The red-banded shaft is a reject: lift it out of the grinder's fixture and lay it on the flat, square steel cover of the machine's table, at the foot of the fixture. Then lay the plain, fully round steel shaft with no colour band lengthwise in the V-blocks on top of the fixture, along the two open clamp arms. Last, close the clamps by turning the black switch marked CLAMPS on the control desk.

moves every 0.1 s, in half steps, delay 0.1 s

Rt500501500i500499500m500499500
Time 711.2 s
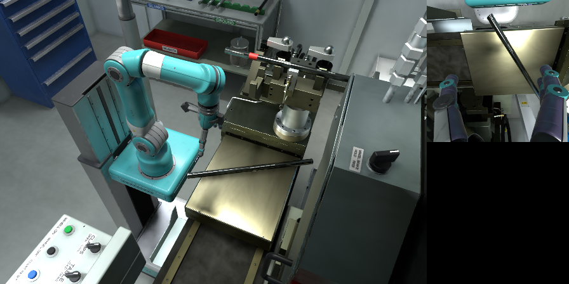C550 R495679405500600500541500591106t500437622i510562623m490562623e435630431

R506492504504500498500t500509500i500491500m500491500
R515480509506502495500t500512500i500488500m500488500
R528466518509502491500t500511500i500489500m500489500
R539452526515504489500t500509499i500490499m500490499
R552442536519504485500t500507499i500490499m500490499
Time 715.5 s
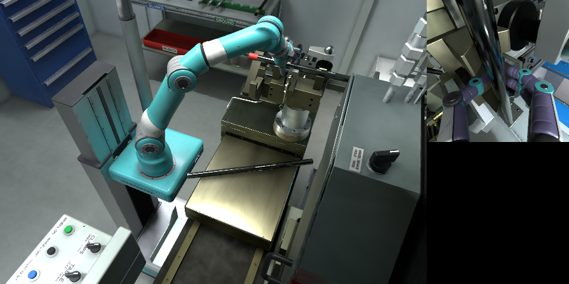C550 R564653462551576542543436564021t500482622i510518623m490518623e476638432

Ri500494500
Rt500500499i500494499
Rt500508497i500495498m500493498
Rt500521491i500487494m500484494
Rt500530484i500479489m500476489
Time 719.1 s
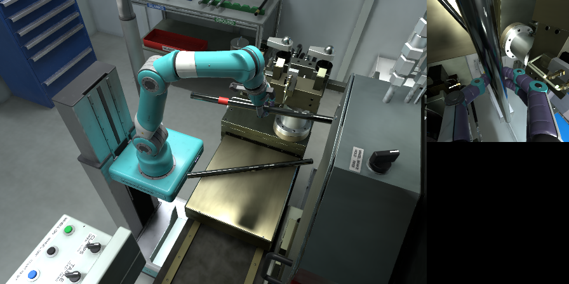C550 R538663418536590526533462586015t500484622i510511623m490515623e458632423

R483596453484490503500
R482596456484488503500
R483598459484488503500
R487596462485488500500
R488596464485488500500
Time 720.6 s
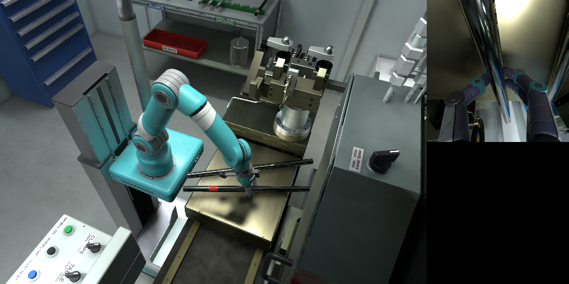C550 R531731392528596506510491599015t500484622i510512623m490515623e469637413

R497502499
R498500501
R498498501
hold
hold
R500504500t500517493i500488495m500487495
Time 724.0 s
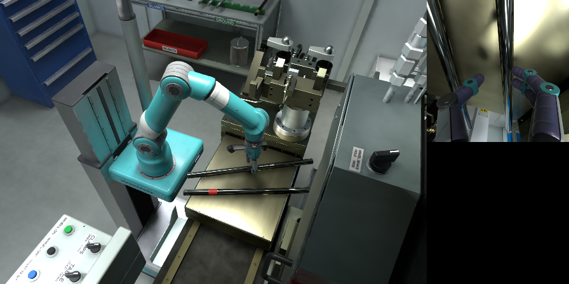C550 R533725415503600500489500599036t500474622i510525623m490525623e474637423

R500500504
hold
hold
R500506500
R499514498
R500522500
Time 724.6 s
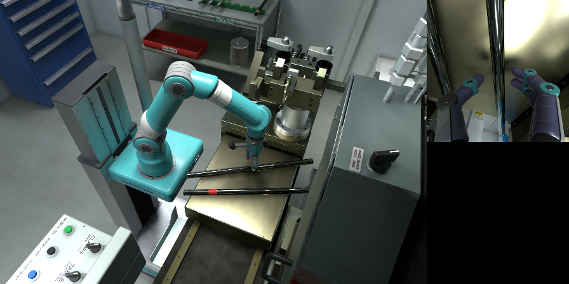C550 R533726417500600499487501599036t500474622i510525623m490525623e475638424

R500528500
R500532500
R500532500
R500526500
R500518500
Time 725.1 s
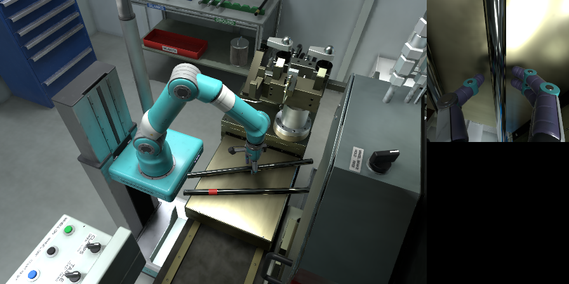C550 R533732417500600499487501599036t500474622i510525623m490525623e479640424

hold
R500504500
R500504500501500502500
Ri500500501
Rm500501501
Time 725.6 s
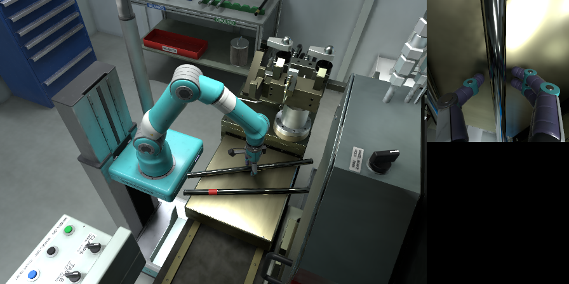C550 R533735417500600500487500599036t500474622i510525623m490524623e480640423

Rt500504500i500497501m500497501
R500502500t500505500i500496500m500496500
Ri500495500m500495500
Rt500505500i500495500m500495500
Rt500505500i500495500m500495500
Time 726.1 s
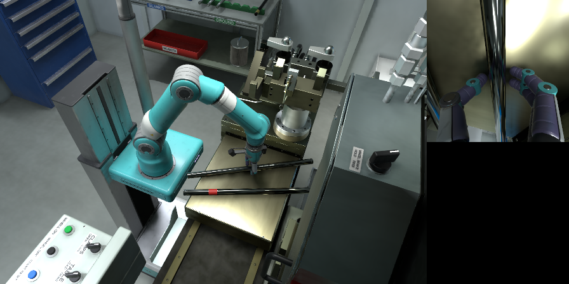C550 R533735417500600500487500599029t500479622i510522623m490521623e480640423

Ri500495500m500495500
Rt500505500i500495500m500495500
Rt500505500i500495500m500495500
Rt500503500i500495500m500498500
R500502500t500506498i500496499m500496499
Rt500518492i500487495m500486495
Rt500528484i500479490m500478490
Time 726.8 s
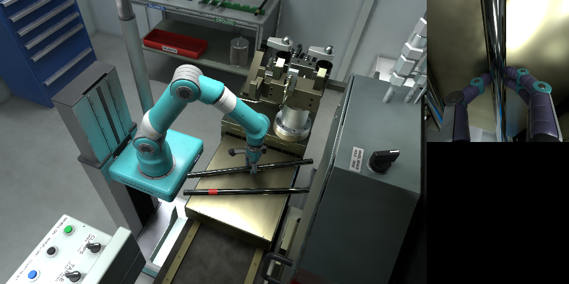C550 R533735417500600500487500599017t500484622i510516623m490516623e480640423

Rt500530482i500477489m500476489
Ri500476489m500476489
hold
Rm500476489
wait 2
R500494500
R500488500
R500478500
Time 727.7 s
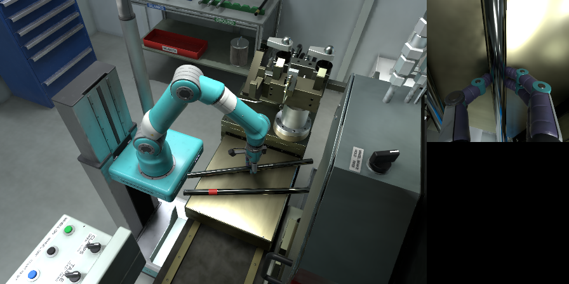C550 R533735417499600500487500599015t500485621i510515623m490515623e480640423

R498468501
R498462501
R500454500
R500460500
R499472498
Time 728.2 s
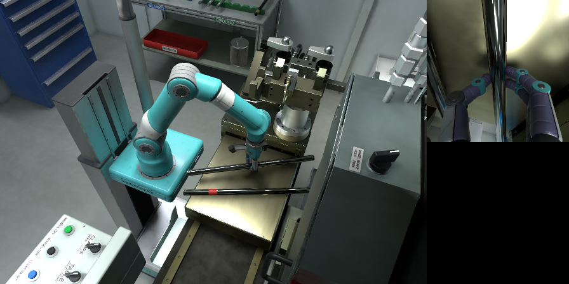C550 R533729417499600500487500599015t500485621i510515623m490515623e477639424

R499484498
hold
hold
R498480501502502499500
R497464499506506499500
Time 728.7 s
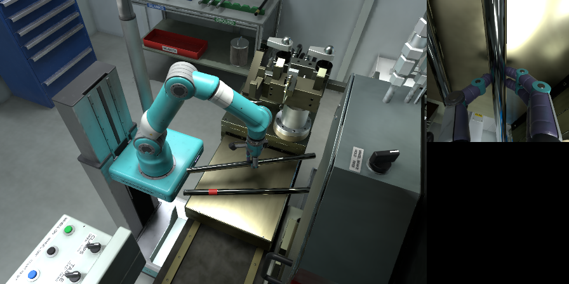C550 R533727417500600500487500599015t500485621i510515623m490515623e476638424

R497448497509510500500
R497436497512512501500
R497422499515514500500
R497410499519516498500
R497398499522518499500
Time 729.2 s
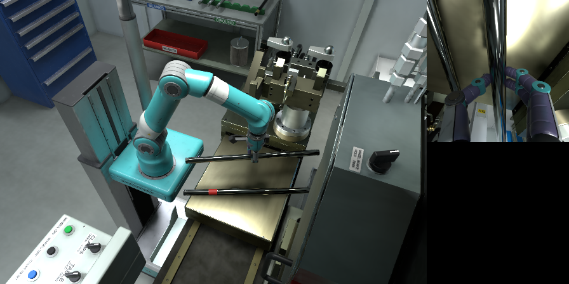C550 R533715417500600509495491600015t500485622i510515623m490515623e471636423

R497390499522520499500
R498384501524520500500
R497382503526520499500
R501382506527518496500
R503382512527518496500
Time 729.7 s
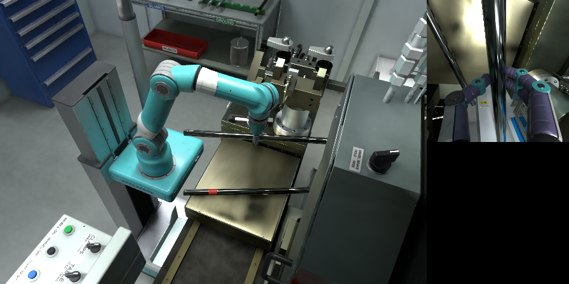C550 R532688417504596528512471595015t500485622i510515623m490515623e467634420

R506386517527516496500
R508388523529516496500
R512396530528514494500
R516402539528514494500
R521414550525514493500
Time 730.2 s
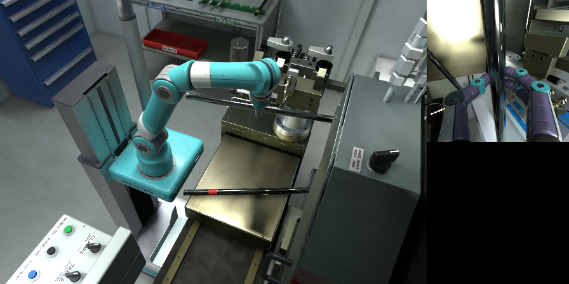C550 R534662422513587547523451584015t500485622i510514623m490514623e470636417

R527424558524512489500
R531436567521512488500
R535450572521512488500
R541464576519512489500
R544476577516510491500
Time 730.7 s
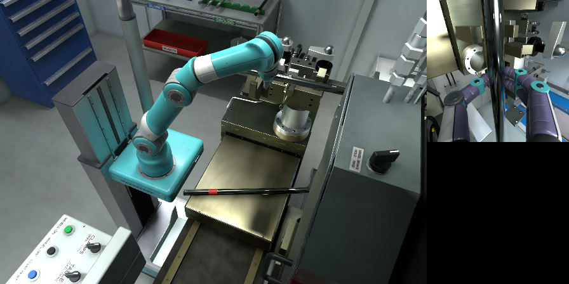C550 R542643437526575561527434570015t500484622i510513623m490513623e476639418

R545492574512508492500
R544506568510506493500i500480489m500479489
R539518557509502496500
R534528546506498499500
R528534531503496503500m500481490
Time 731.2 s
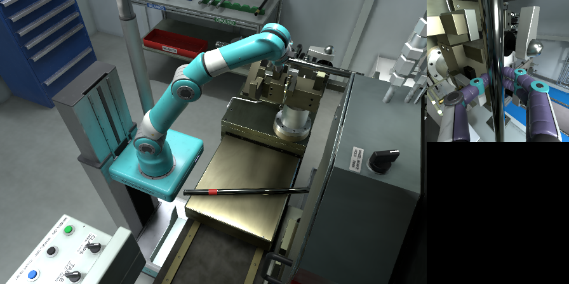C550 R555643458534566567527425560015t500483622i510512622m490512622e480641424

R521534521502494504500
R510526508
R501516502
R495508498
R497504497
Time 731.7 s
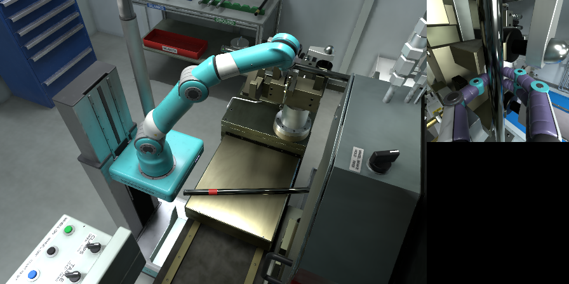C550 R561652463530565569527424560015t500482622i510512622m490512622e484643426

R500502496496508500500
R502500495493516499500t500533481i500481491
R503496492489524496500
R507496492487528495500
R509496491489526494500
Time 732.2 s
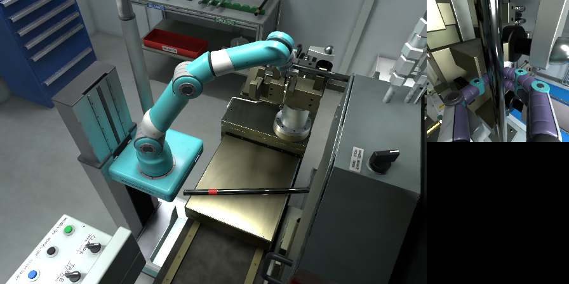C550 R561653463535567565530426560015t500483622i510512622m490513622e479640428

R506496493491520495500
R501496493495512498500t500531481m500478489
R499496494497506499500
hold
hold
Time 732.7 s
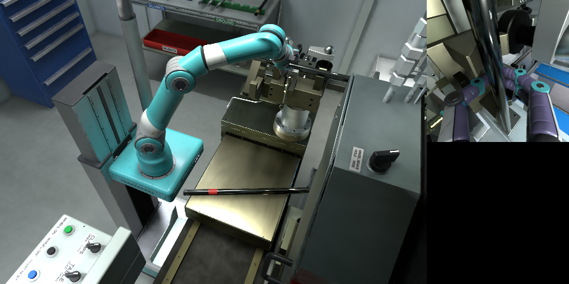C550 R563653462548570553538429560015t500484622i510512622m490514622e475637429

R500502496t500525487i500486494m500482493
Rt500509497i500495498m500494498
Rt500499500i500501500m500501500
Rt500497500i500502500m500502500
Rt500496500i500502500m500502500
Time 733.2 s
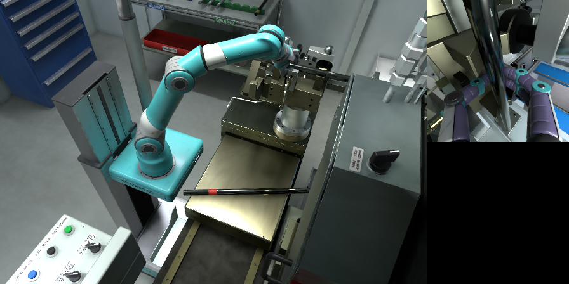C550 R563653462548570553537429560018t500483622i510514622m490517623e474637429

Rt500496500i500503500m500503500
Rt500496500i500505500m500504499
Ri500506500m500504499
Rm500502500
Ri500502501
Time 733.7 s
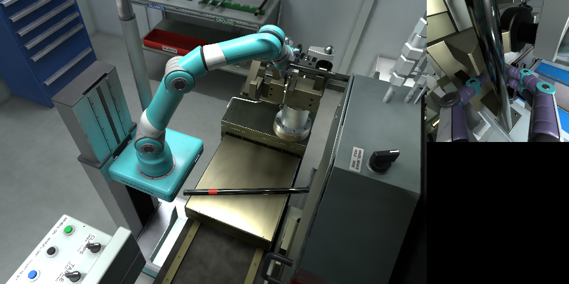C550 R563653462548570552538429560029t500478622i510520622m490521623e474637429

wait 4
R499498503
hold
hold
hold
R497498497t500498500i500502500m500502500
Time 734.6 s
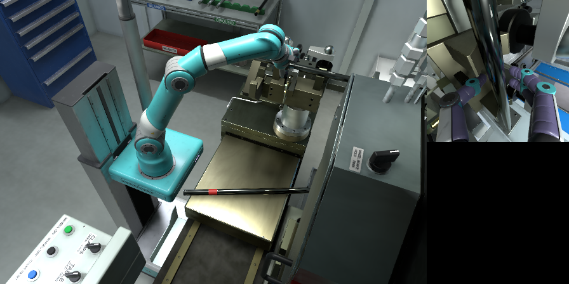C550 R563653462548570552538429560030t500477622i510521623m490522623e474637430

R493494494
R489486490
R483480486
R472480478498504501500i500501500
R463480468498506501500
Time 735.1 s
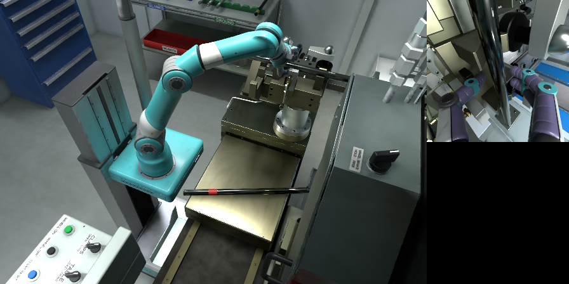C550 R561650460548570553538429560033t500475622i510523623m490523623e473636429

R453482456495510503500
R448488445493516503500
R441494435492520506500
R436502428491524509500
R429510423492528510500
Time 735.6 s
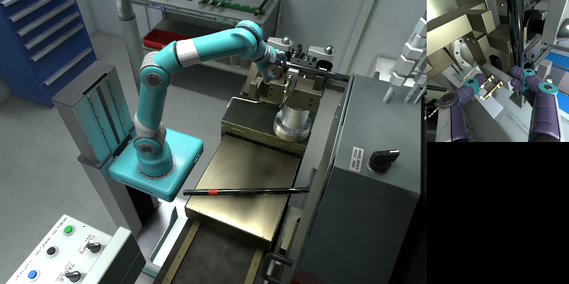C550 R547647446552574542548433557034t500475622i510524623m490524623e459632427

R423516419490532511500
R415522416491534513500
R409530417492538517500
R404536416495542518500
R399540414498544519500
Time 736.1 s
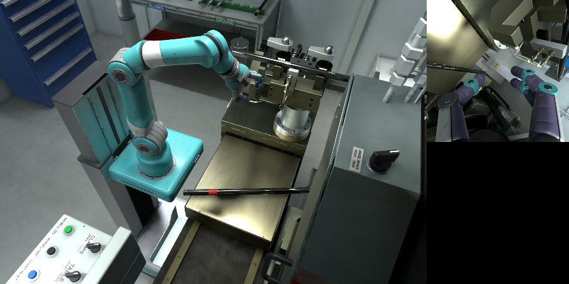C550 R525653425554581521570443543034t500475622i510524623m490524623e438630429

R393544415500546520500
R391548416500550520500
R389552417503552521500
R386554416506552522500
R384554415509552520500
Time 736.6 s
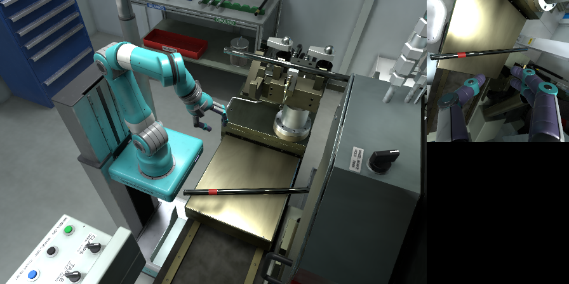C550 R500663405547588503587453512034t500475622i510524623m490524623e424633442

R384556415511552519500
R382558416513554518500
R383558418512556516500
R383558418516556515500
R383560418517554512500
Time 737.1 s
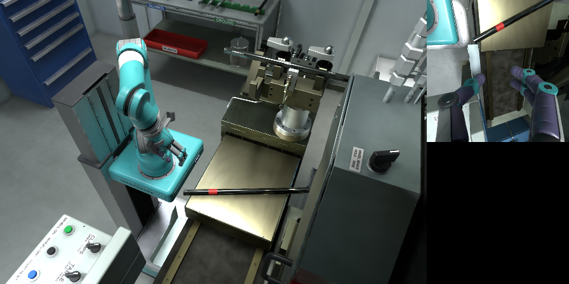C550 R467679382533594494586468461034t500475622i510524623m490524623e437633451

R385560417518554510500
R388558419518554510500
R392556422517552508500
R396554422518550505500
R401552424517550503500
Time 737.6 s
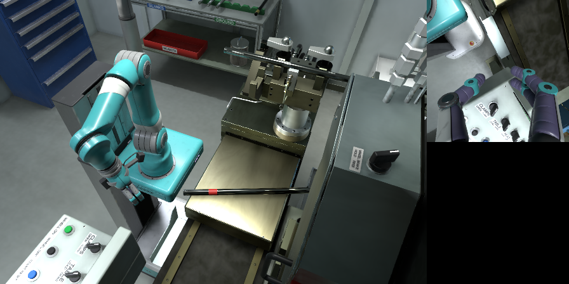C550 R440693364526597497563481425034t500475622i510524623m490524623e442630429

R407552426516548501500
R416548433513544500500
R425544438513538500500
R435538444511534499500
R444532451510530498500
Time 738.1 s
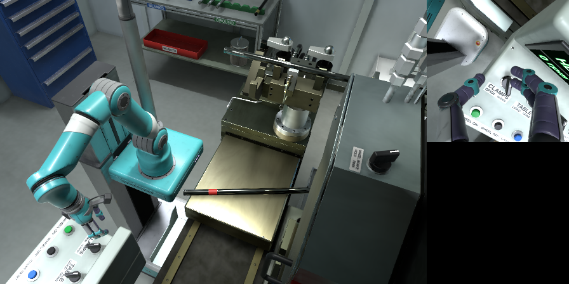C550 R418705346526597502528494404034t500475622i510524623m490524623e430635403

R458524462506522499500
R470518472504516500500
R484510485
R495504494500504500500
hold
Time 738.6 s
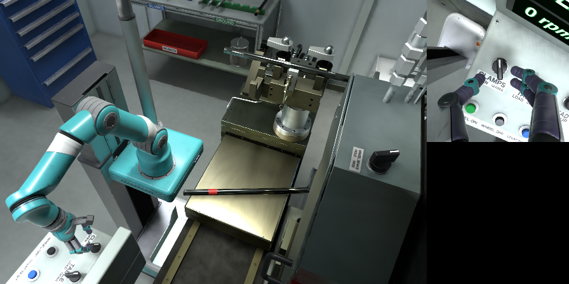C550 R408711338527596503511500401034t500475622i510524623m490524623e423642392

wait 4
R502500499
hold
hold
hold
R500508500t500505500i500494500m500495500
